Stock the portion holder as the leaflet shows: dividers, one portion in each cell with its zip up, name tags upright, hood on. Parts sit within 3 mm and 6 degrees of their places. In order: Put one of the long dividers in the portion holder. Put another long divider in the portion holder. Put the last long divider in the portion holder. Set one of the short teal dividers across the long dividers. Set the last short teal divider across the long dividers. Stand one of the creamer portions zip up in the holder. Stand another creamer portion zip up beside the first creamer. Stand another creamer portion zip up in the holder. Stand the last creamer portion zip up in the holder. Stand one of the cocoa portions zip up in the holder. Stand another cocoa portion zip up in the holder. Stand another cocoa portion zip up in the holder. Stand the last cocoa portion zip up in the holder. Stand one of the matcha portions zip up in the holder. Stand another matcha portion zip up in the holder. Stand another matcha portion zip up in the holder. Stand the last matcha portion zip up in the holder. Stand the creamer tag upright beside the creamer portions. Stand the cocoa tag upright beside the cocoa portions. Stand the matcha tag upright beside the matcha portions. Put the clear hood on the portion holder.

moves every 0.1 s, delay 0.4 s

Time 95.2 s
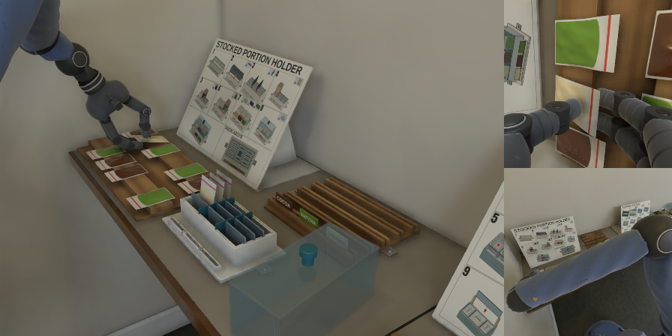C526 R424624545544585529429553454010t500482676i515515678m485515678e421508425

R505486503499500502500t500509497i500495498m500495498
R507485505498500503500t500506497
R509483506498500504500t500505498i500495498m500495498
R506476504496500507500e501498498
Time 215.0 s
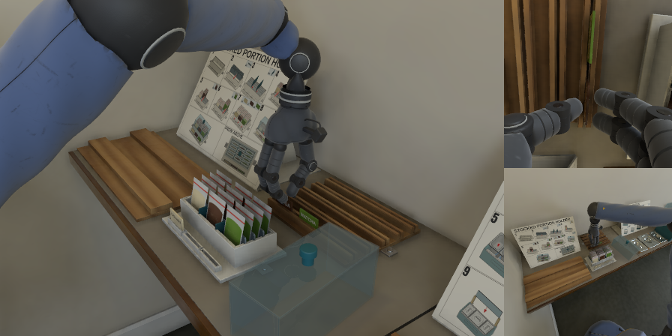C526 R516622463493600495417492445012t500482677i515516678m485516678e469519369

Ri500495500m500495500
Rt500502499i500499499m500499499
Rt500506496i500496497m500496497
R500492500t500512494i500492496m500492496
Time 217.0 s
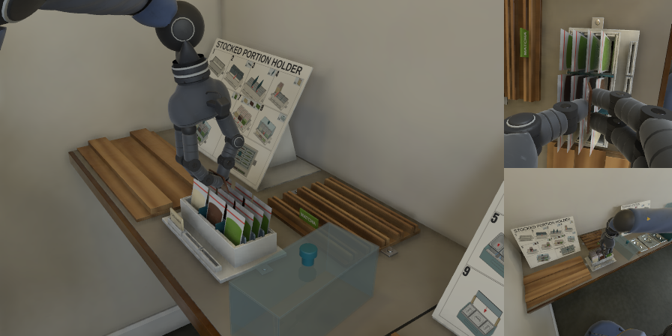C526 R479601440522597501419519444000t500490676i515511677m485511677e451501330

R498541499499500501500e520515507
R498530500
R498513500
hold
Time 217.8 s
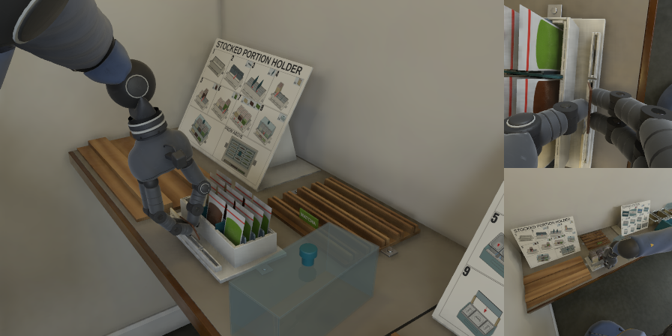C526 R470620433528596500420523444000t500490676i515511677m485511677e455504329

R498504500t500508497i500494498m500494498
R499506502t500507497
R498506504t500506497m500495498
R498503504i500495498
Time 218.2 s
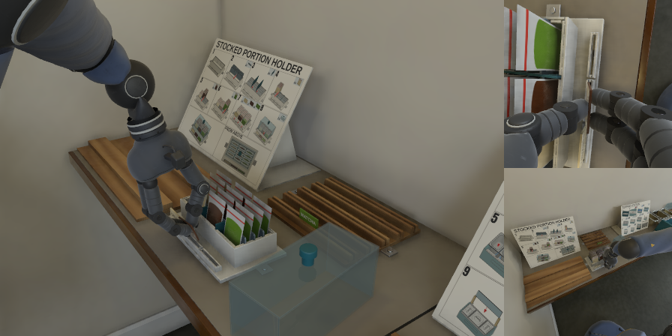C526 R469620433528596501421523444000t500490676i515511678m485511677e455505328

R500501502502500501500
R502501501505500503500
R505501500508500505500t500506498
R506501499510500506500i500496499m500496499
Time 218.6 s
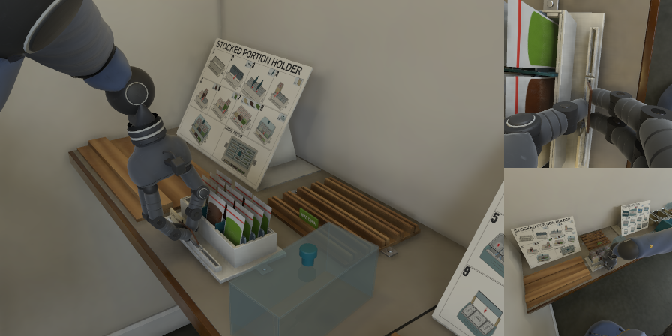C526 R469623434527596501421523443000t500490676i515511678m485511678e457506329

R504500499507500504500
hold
hold
hold
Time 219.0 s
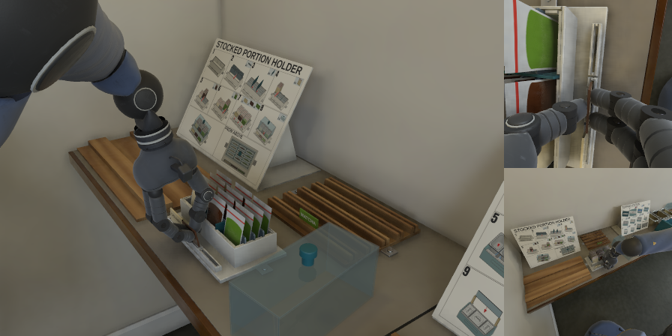C526 R471624434521597511419524446000t500489677i515511678m485511678e462513319

Rt500504498i500497499m500497499
Rt500502500i500499500m500499500
Rt500499500i500501500m500501500
Rt500498500i500502500m500502500
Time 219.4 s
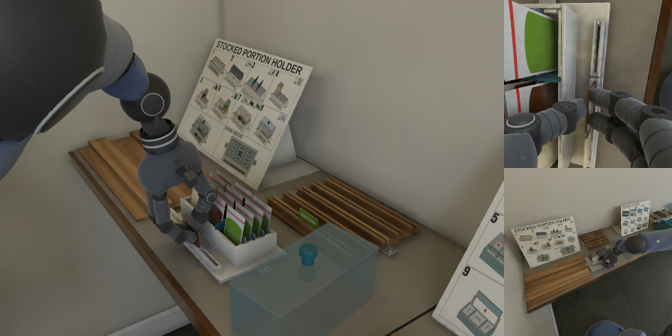C526 R471624434520597513419524446000t500489677i515511678m485511678e463515316

Rt500497499i500504500m500504500
Rt500496500i500505500m500505500
Rt500493500
Rt500493500i500502500m500502500
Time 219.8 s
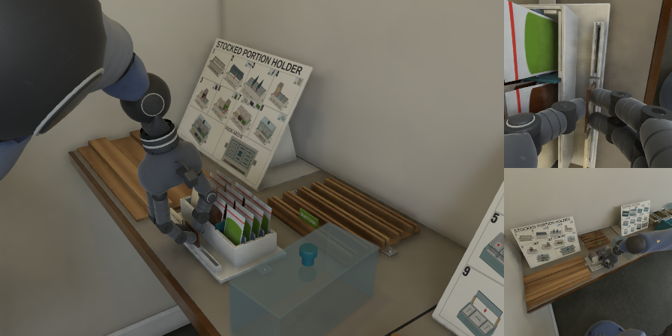C526 R471624434520597513419524447003t500487677i515512678m485512678e463515316

Rt500493500
Rt500493501
Rt500492502
R500498501
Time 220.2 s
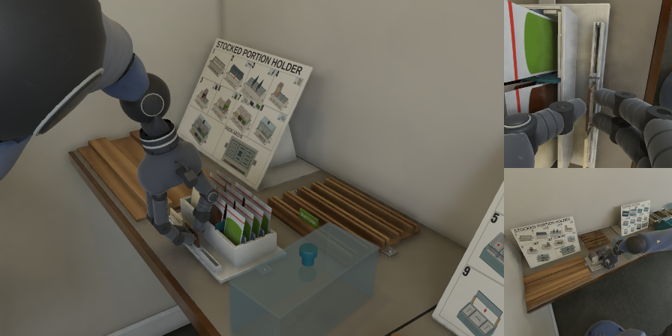C526 R471624434520597513419524446009t500485675i515517678m485517678e463515316

R500495501t500492503e498498499
R500481501t500492503e492493496
R499466501t500492503e487490493
R499456501t500496502e484487492
R502455501t500503500e484487495
R519470505498500503500t500505499e495493505
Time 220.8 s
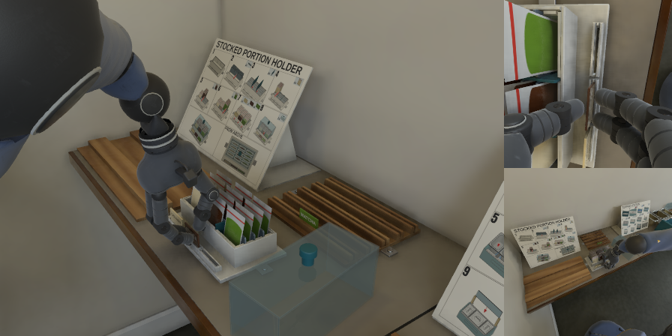C526 R471622434520597513419524446011t500483675i515517678m485517678e461513316

R536488509496500505500e506501517
R546497511496500506500e511503524
R546498511496500506500e511503527
R545498510496500505500e511502530
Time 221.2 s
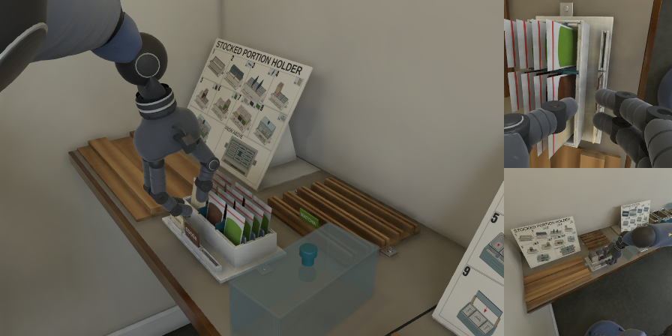C526 R473605434519597513419523446016t500478678i515517678m485517678e455508314

R544500510496500504500e510503533
R545501511496500504500e510504537
R545503511496500505500e510505541
R544509510496500505500e511508543
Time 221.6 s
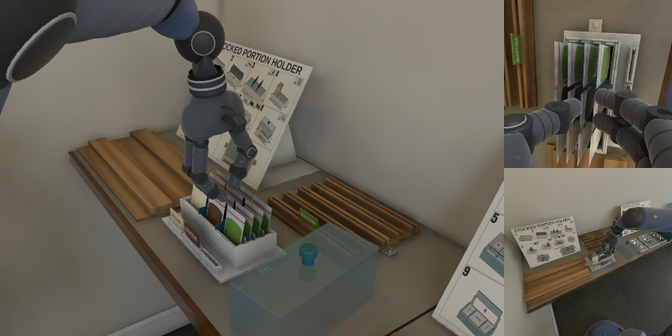C526 R492603439509599507417511445013t500481677i515517678m485517678e459508326

R541516509496500504500e513512544
R537524509496501504500e515517543
R532526508497500504500
R519518505498500502500
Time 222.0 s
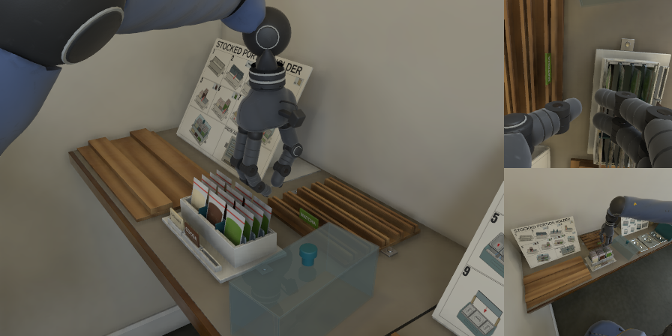C526 R512605443500600501417501444013t500481677i515517678m485517678e463510344

R505505501
hold
hold
hold
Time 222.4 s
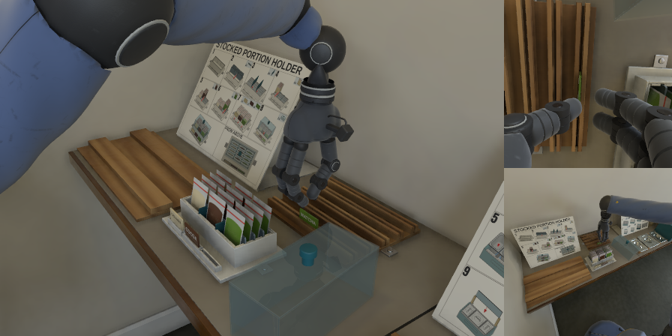C526 R527615447492600496417491445013t500481677i515517678m485517678e468516359

hold
hold
R498499501
hold
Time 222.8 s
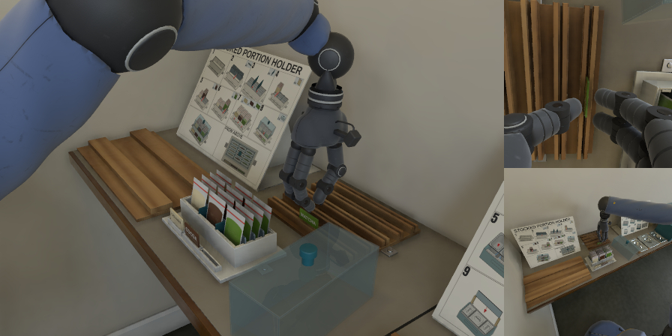C526 R528615447493600496417492445013t500481677i515517678m485517678e468516359

hold
R499499500
hold
R498503500
R496511500
R496516500
R498514500
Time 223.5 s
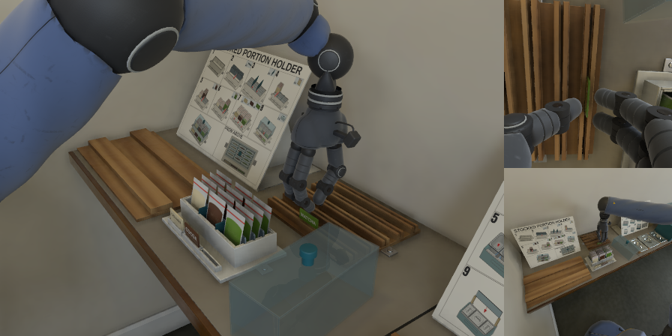C526 R528616447493600496417492445013t500481677i515517678m485517678e468516359

R498511500t500506500i500495500m500495500
R498508500
R499504500t500506500i500495500m500495500
Rt500506500i500495500m500495500
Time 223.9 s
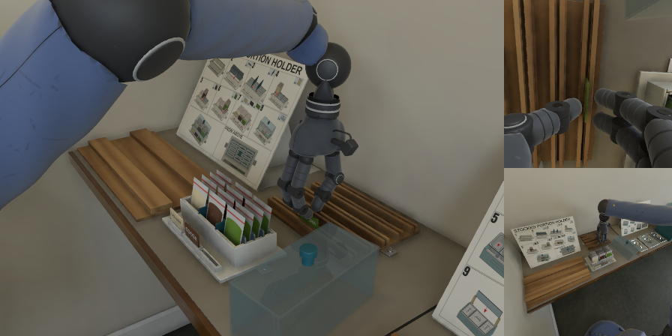C526 R527621447493600496417492445013t500481677i515517678m485517678e471519357

R499499500t500505500i500495500m500495500
Rt500502499i500499499m500499499
Rt500506497i500496498m500496498
R499492501t500512494i500492496m500492496
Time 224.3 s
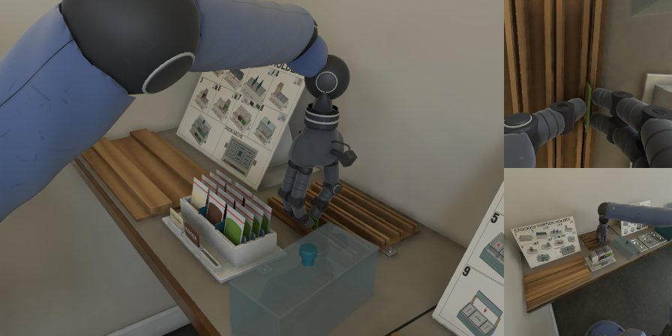C526 R527625447493600496417492445002t500487677i515512678m485512678e472521357

R500479501t500515492i500489495m500489495
R497468500t500514493m500489495
R491465496501500498500i500489495m500489495
R483465491502500496500e485482477
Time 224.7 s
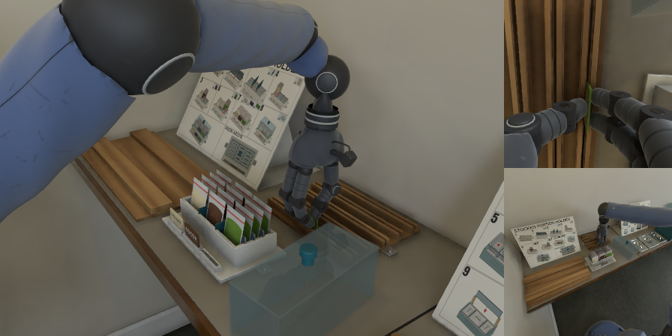C526 R527624446493600496417492445000t500489677i515511678m485511678e471520357

R473466485504500494500e484482460
R464470482504500492500i500489496e485485450
R459478479503500492500e485489450
R457487478501500492500e485491455
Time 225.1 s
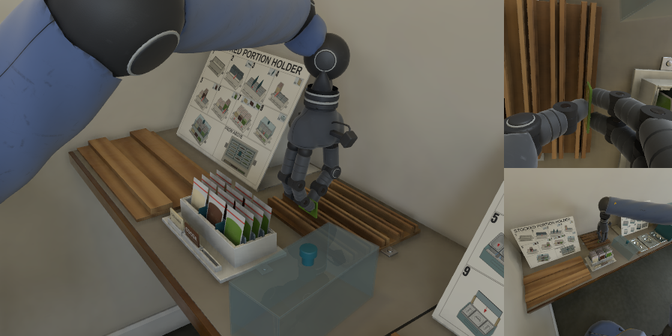C526 R525612445495600497417494445000t500490676i515510678m485510678e466513352

R455494477499499492500e486493461
R455498477499499492500e486494465
R455499477499500493500e485495468
R455500476499500493500e485495471
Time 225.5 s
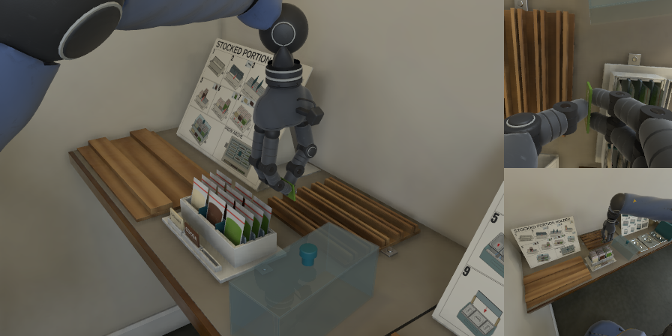C526 R510601437507600502417507445000t500490676i515510678m485510678e458507330

R455503477498499492500e485495475
R464513482498500494500e492499483
R479526490499500498500
R491537496
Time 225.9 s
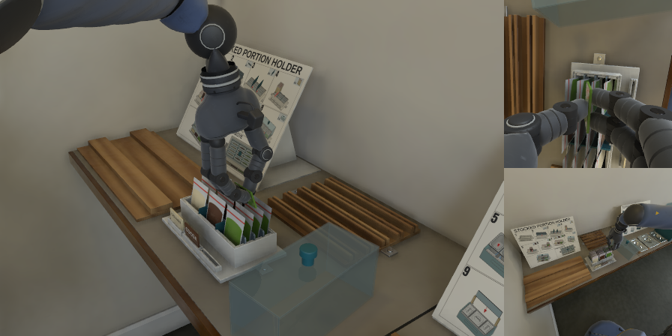C526 R491600426520598502419518444000t500490676i515510678m485510678e451504315

R497541499e520515504
R498530500
R498512501500500500500
R498501500
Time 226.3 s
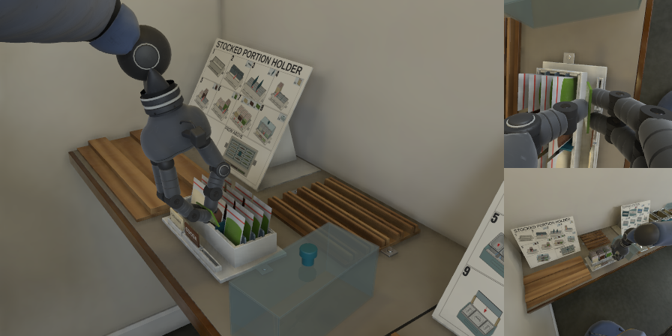C526 R479609420528596501421524444000t500490676i515510678m485510678e452506311

hold
hold
R499499501
Rt500512495i500490496m500490497
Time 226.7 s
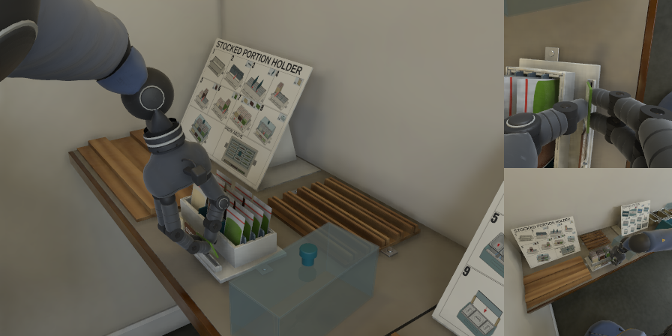C526 R479619419527596501421523444000t500490676i515510678m485510678e455508313

R497499500t500510495i500491496m500492497
R496500499t500509496i500492497m500493497
R497504500t500508497i500493498
R499507502t500507497i500494498m500494498
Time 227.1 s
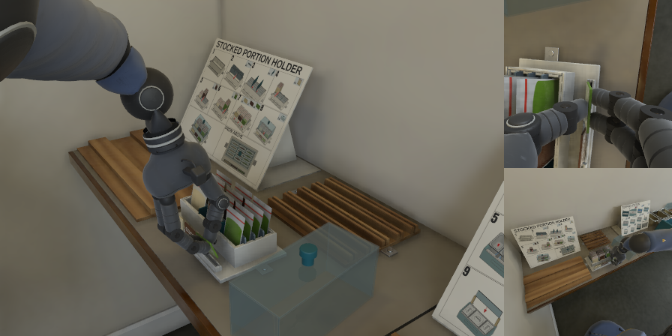C526 R479619419527596501421523444000t500490676i515510678m485510678e455508313

R499505503m500495498
R498502504t500507497
R500501503502500501500t500506497
R503501501505500503500i500495497
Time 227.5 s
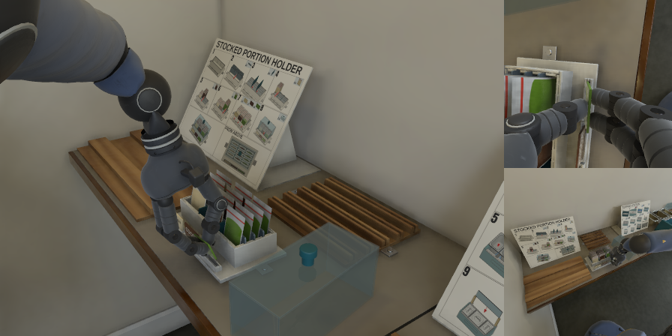C526 R478621419527596501421523444000t500489677i515510678m485510678e456509314

R506501499508500505500i500495498m500495498
R506501499510500506500i500496498
R504500499507500504500t500506498
hold
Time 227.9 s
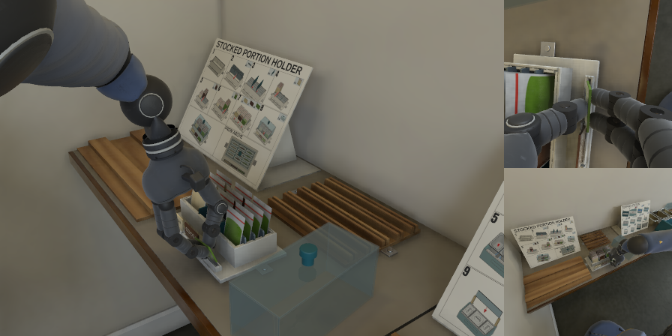C526 R478623421526596503420523444000t500489677i515510678m485511678e458511311

hold
hold
Rt500505498i500497499m500497499
Rt500502500i500499500m500499500
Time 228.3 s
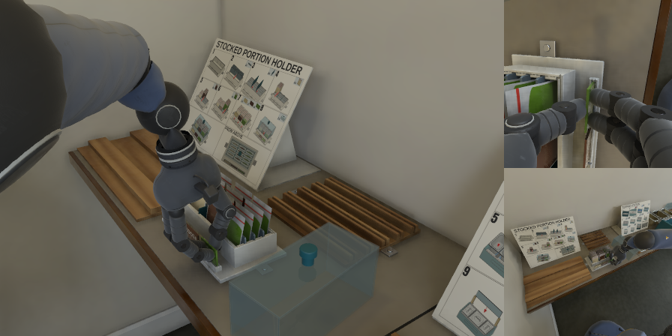C526 R481624420519597513419523447000t500488677i515510677m485511678e461518302

Rt500499500i500501500m500501500
Rt500498500i500502500m500502500
Rt500497500i500503500m500503500
Rt500495500i500504500m500504500
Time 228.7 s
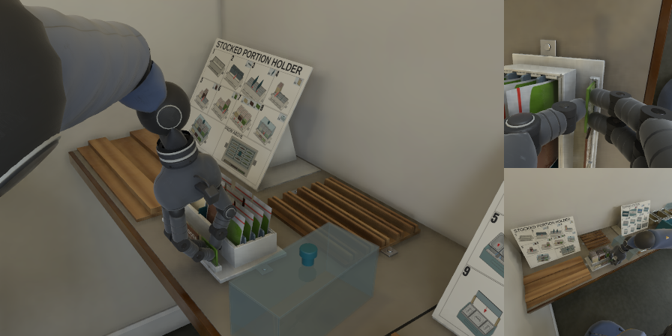C526 R480623420519597513419523447000t500488677i515511678m485511678e461518302

Rt500493500i500505500m500505500
Rt500493500i500502500m500503500
Rt500493500i500501500m500501500
Rt500493501
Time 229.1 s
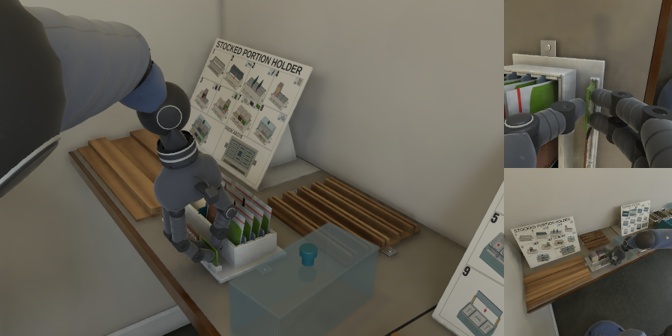C526 R480623420519597513419523447004t500487677i515513678m485513678e461518302

Rt500492501
R500498501t500492502e498499498
R500494501
R500480501t500491503
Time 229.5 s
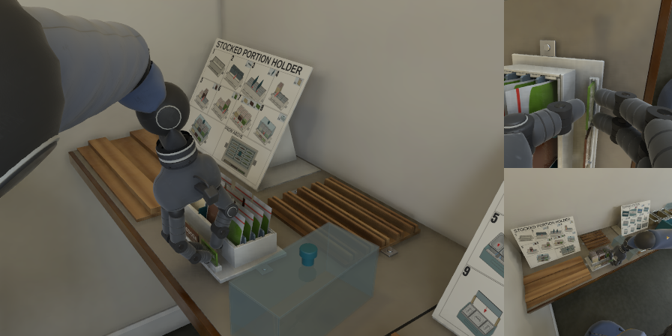C526 R480623420519597513419523447009t500485675i515516678m485517678e461518302

R499466501t500492503
R499457501t500498502e484487495
R500452500t500504500e481485495
R507453495499499501500t500506499e483487494
R516459488498498502500t500499499i500506500m500506500
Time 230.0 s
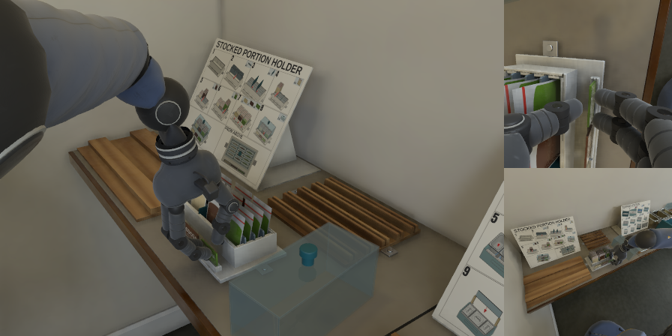C526 R481618420520597513419523447016t500478677i515516678m485516678e457516301

R527474478497496503500t500493499i500510500m500510500
R536489471496495505500m500509500
R541497468495494505500t500495500e503504496
R541499468495494505500e502501501
